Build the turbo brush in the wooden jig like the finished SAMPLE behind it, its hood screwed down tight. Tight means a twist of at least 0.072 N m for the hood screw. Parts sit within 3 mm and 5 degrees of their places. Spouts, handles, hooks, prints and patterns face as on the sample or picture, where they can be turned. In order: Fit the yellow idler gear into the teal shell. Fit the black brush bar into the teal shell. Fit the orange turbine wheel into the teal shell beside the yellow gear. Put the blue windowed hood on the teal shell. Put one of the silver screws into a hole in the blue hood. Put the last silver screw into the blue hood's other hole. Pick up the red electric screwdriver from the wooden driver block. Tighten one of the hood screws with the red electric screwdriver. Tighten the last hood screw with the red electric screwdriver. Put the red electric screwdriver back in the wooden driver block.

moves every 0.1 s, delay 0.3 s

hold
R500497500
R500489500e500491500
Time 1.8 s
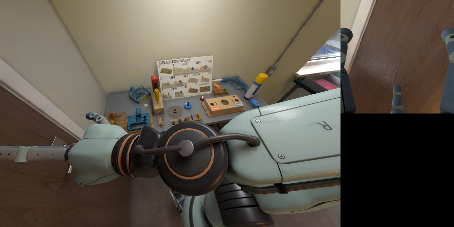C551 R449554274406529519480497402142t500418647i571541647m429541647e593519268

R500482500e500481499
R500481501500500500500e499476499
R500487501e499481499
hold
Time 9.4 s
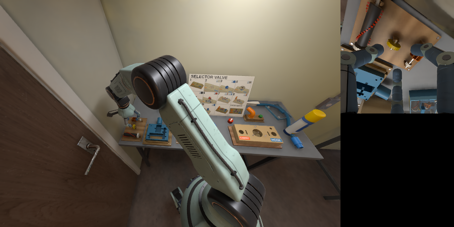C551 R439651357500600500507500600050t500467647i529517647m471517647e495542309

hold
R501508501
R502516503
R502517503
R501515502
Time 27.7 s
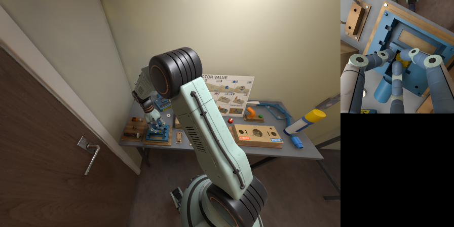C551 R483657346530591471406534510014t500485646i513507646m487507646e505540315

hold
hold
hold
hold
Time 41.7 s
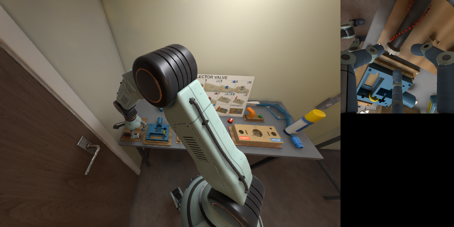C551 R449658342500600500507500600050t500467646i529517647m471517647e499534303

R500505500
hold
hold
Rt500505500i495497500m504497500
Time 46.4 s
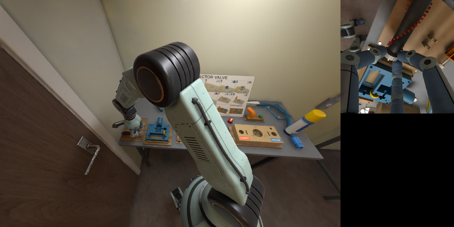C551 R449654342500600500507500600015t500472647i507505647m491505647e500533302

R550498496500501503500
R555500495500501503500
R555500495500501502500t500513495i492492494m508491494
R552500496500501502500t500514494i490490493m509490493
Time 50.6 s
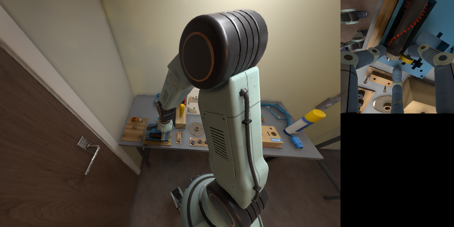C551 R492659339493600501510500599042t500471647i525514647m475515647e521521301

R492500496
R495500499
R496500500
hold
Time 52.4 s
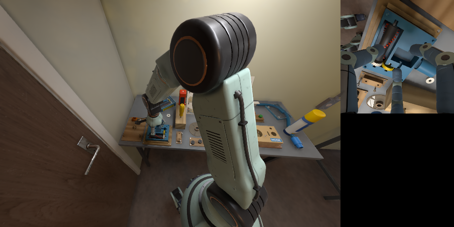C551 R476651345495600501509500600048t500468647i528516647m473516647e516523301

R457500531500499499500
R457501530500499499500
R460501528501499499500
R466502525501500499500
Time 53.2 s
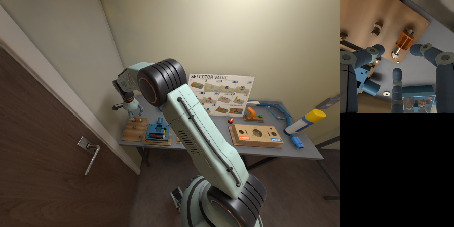C551 R441652370500600500507500600048t500468647i528516647m473516647e495549316

R500500500
R500500501500499500500
hold
R500500500500500500500
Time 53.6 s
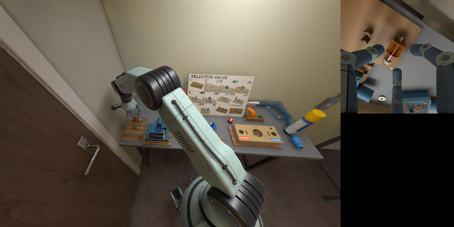C551 R438655372500600500507500600048t500468647i528516647m473516647e493553317

R500501499
R500505500
R501510500
R501512500
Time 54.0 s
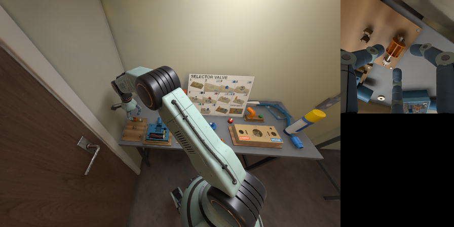C551 R438655372500600500507500600048t500468647i528516647m473516647e493553317

R500512500
R500510500
R500509500
hold
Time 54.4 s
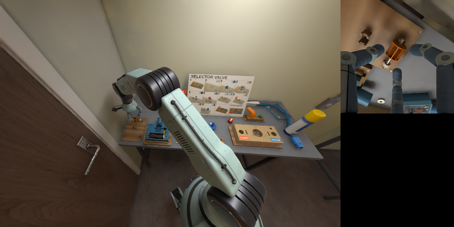C551 R438658372500600500507500600048t500468647i528516647m473516647e492555318

hold
R500500500t500505500i495497500m504498500
hold
Rt500505500i495497500m504498500
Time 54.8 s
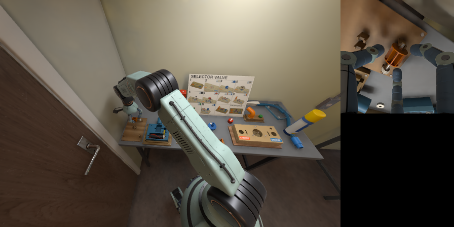C551 R438662372500600500507500600048t500468647i528516647m473516647e492556319

Rt500505500i494497499m504498500
Rt500505500i494497499m504498500
Rt500505500i495497500m504497500
Rt500505500i500499500m501500500
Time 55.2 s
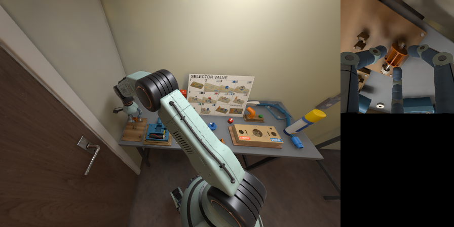C551 R438662372500600500507500600039t500473647i523514647m476514647e492556319

Rt500502499i497498499m503498499
Rt500505498i493496497m507496497
Rt500507496i488493494m512493495
Rt500509496i487493494m512493494
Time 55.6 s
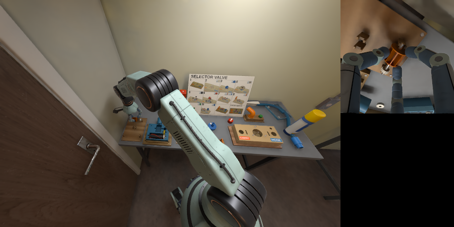C551 R438662372500600500507500600032t500477647i520512647m478513647e492556319

hold
Rt500508497i488494495
Rm511494495
hold
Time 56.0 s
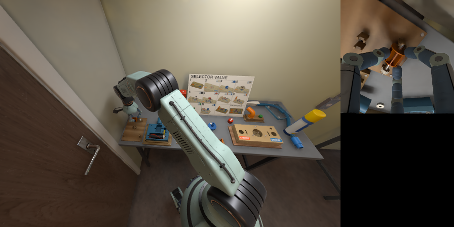C551 R438662372500600500507500600029t500478646i519511646m479512646e492556319

R500499500
R500496500
R500492500
R500490500
R500491500
hold
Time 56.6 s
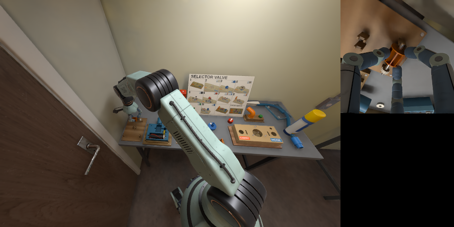C551 R438661372500600500507500600029t500478646i519511647m479512646e492556318

R500499500
hold
hold
R500492500
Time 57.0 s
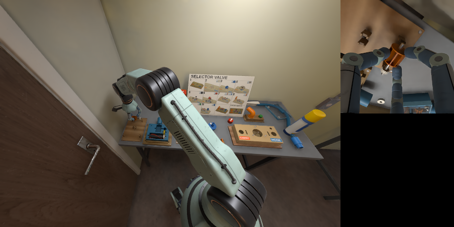C551 R438658372500600500507500600029t500478646i519511646m479512646e492554318

R501484500
R507480497
R515482493
R528489486
R539496481i488495495m512495496
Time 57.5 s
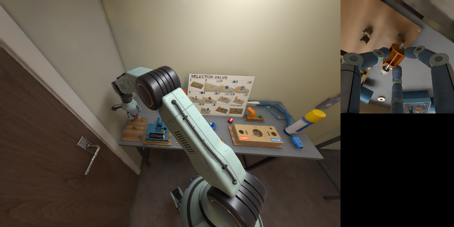C551 R438655372500600500507500600029t500478646i519511646m479512646e493553317

R546499478
R548500477
R548500477
R547500477499499499500
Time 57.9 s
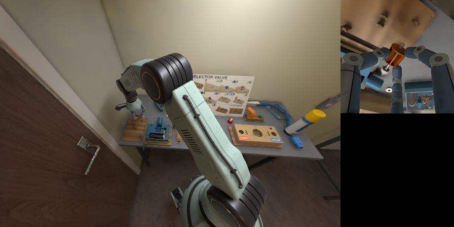C551 R449650367499600500507500600029t500478646i519511646m479512646e501541313

R544500479
R538502482
R524508488
R511512495
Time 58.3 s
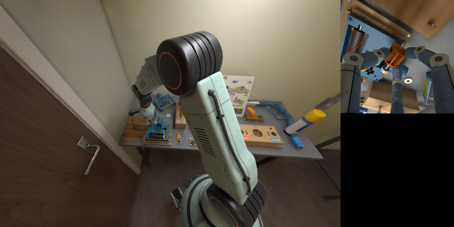C551 R470650357499600500506500600029t500479646i519511646m479512647e512529307

R503509499
R500503500
hold
hold
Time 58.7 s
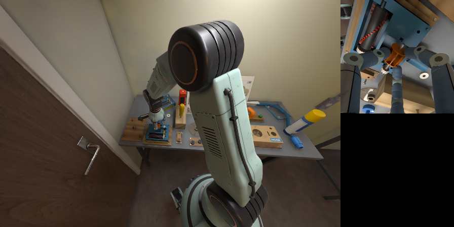C551 R482653351500600500506500600029t500479646i519511646m479512647e516525305

R500505500
R500508500500499499500t500507497m513495494
R500508500
R500506500500500499500
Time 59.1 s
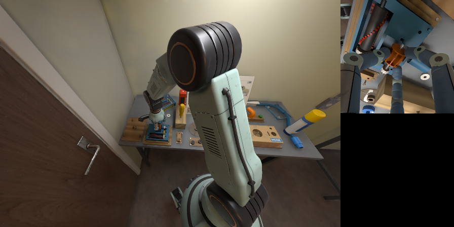C551 R482654351500600500506500600029t500479646i519511646m479512647e516526305

R500506500
R500505500
R500504500
R500503500
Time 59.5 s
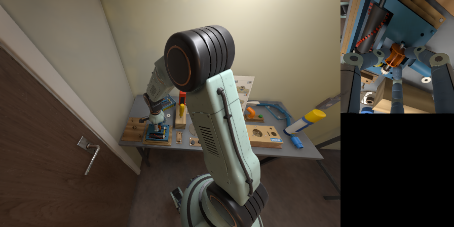C551 R482657351502600499505501600029t500478646i519511647m479512646e515528307

hold
hold
R500500500
hold
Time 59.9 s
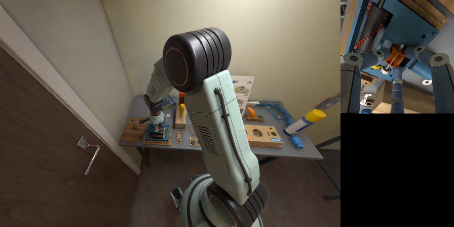C551 R482659351502600499505501600029t500478646i519511647m479512646e514529308

Rt500505498i490496496m509496496
Rt500502499i497499499m503499499
Rt500499500i501501500m499501500
Rt500497500i503502500m498502500
Rt500495500i504502500m496502500
Rt500493500i506503500m495502500
Ri504502500m497501500
hold
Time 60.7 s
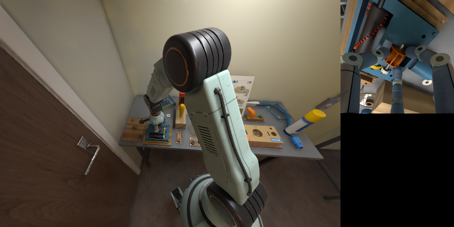C551 R482659351502600499505501600033t500477646i521512647m477513647e514529308

hold
hold
hold
hold
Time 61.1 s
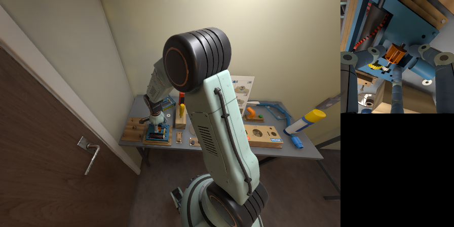C551 R482659351502600499505501600044t500470646i525515647m474515647e514529308

R500492500
R501482500
R508471497500498500500
R517467494500496500500t500504500i496497500m504498500
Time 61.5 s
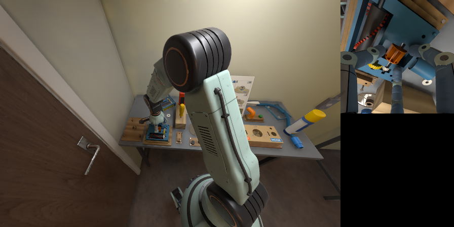C551 R482659351502600499505501600044t500470646i526515647m474515647e514529308

R531473489500493500500
R543483486500490500500t500504500m504498500
R548490485499489500500i496498499m504498499
R549492486499489499500t500499500i499500500m501500500
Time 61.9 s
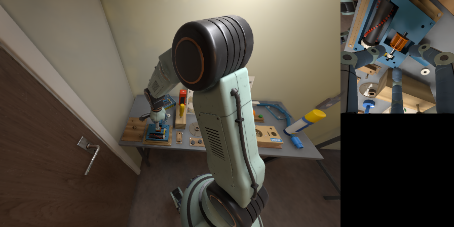C551 R485648350501600500502500600043t500471646i525515647m474515647e520522301

R550493489500488499500t500503499i495498498m504497498
R551494493500488499500t500501500i501501500m500500501
R551496499499489499500
R551498504499489499500m498501501
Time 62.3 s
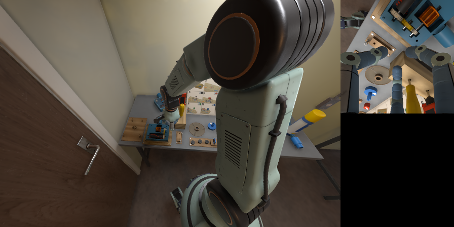C551 R505642344501600500487500599033t500474646i521512646m479513646e531515292

R551499508500488499500
R551500510500488499500
R551500512500489499500
R551500513500489499500
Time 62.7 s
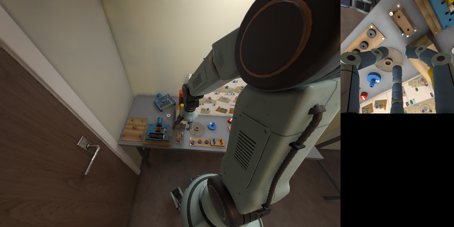C551 R528640343500600499469501595033t500475646i521512646m479512647e538512287

R548500512500490499500
R542500511500491499500
R532501508500493499500
R520500506500496499500
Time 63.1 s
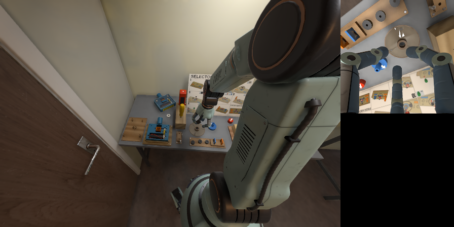C551 R550640347500600500453500588034t500475646i521513646m478512647e544512290

R509500503500498499500
R503500501
hold
hold
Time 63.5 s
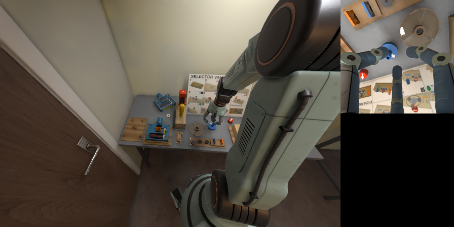C551 R564640351500600499444501583034t500475646i521513646m478512647e548514293

B499499501
B497495505
B494489511
B490482518
B487477523
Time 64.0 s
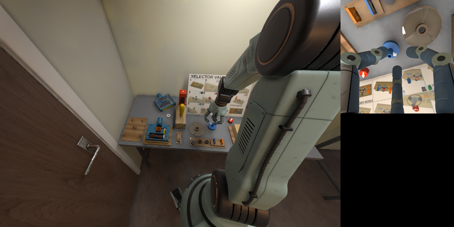C551 R565640351501600499444501583034t500475646i521513646m478512647e548514294

B485473527
B484469531
B483466533
B481465535
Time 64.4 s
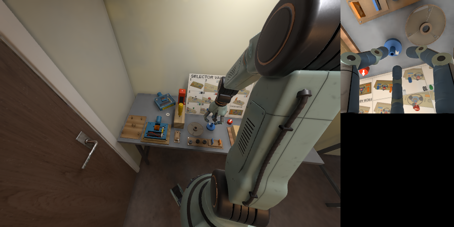C551 R565640351501600499444501583034t500475646i521513646m478512647e548514294

B481465535
B481465535
B482466534
B483468532
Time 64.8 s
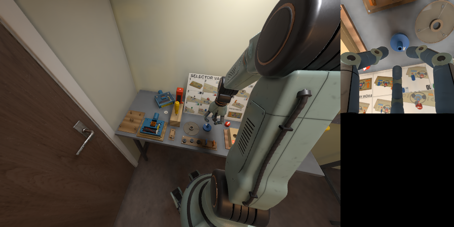C551 R565640351501600499444501583034t500475646i521513646m478512647e548514293

B485472528
B487476524
B490481519
B493487513
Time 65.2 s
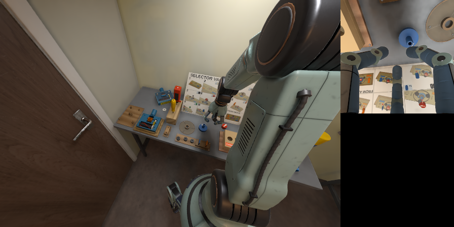C551 R565640351501600500444501583034t500475646i521513646m478512647e548514294

B496493507
hold
hold
hold
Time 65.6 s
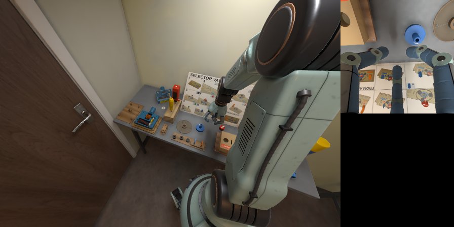C551 R564640351501600500444501583034t500475646i521513646m478512647e547514294

hold
hold
R509500499500498500500
R520500499500496500500
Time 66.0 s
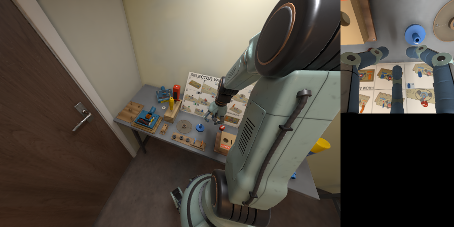C551 R565639351501600500444501583034t500475646i521513646m478512647e548514294

R533500499500494500500
R543500498500492500500
R550501498500491500500
R552501498500491499500
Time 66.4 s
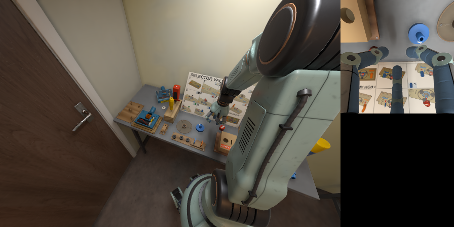C551 R569639351501600500441501581034t500475646i521513646m478512647e550514294

R553500497500490499500
R554500497500490499500
R554500498499490499500
R553501498499490499500
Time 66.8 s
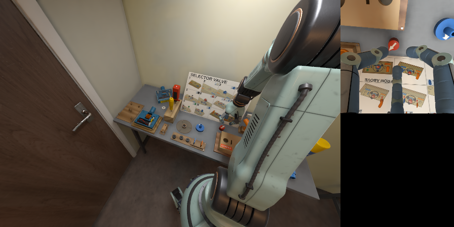C551 R589640350500600500431500573034t500475646i521513646m478512647e557516297

R554501498500490500500
R554500498500490500500
R553500497500491499500
R553501497500491499500
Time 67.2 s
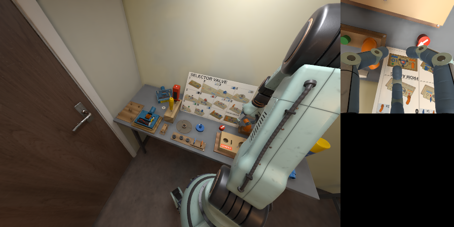C551 R613640349500600499421501561034t500475646i521513646m478512647e569520301

R553501498500490499500
R554500498500490499500
R553500498500490499500
R553500498500490499500
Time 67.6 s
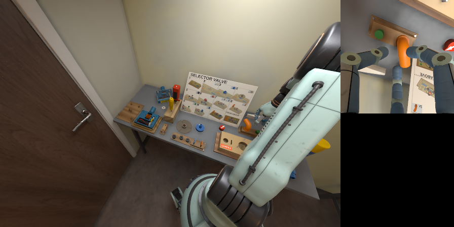C551 R637640348500600500413500549034t500475646i521513646m478512647e582526303

R554501498500490499500
R554501498501490500500
R553501498501491500500
R553502497500491499500
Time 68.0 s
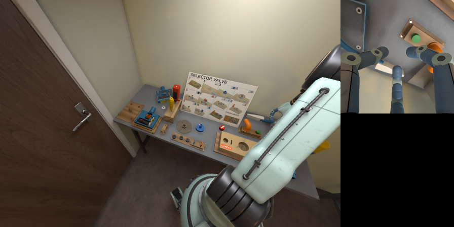C551 R660640347500600499406500535034t500475646i521513646m478512647e596535305

R550510498500491499500
R544520499500492499500
R528532499500495499500
R512538500501498499500
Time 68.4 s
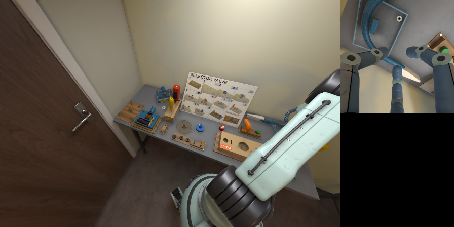C551 R683640346499600500402499521034t500475646i521513646m478512647e612550305

R503532501
R500520501
R499510500
hold
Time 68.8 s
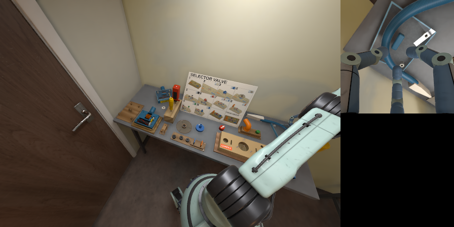C551 R696653345499600500401499513034t500475646i521513646m478512647e622568305

R500500500
hold
hold
R498505498
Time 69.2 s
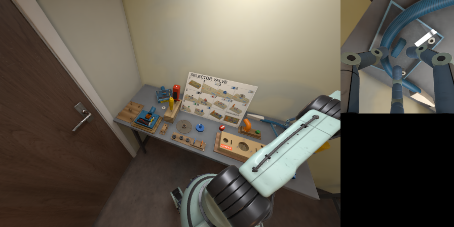C551 R696659345500600500401500513034t500475646i521513646m478512647e623570306

R495510496
R495512497
R497511498
R499510499
R500509499
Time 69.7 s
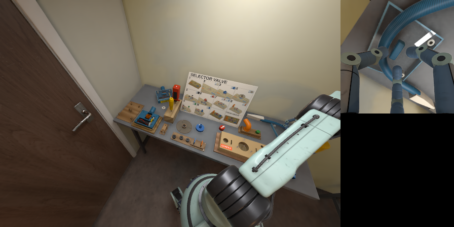C551 R695661344500600500401500513034t500475646i521513646m478512647e623569305

R500505500
hold
Rt500504500i497498500m504498500
hold
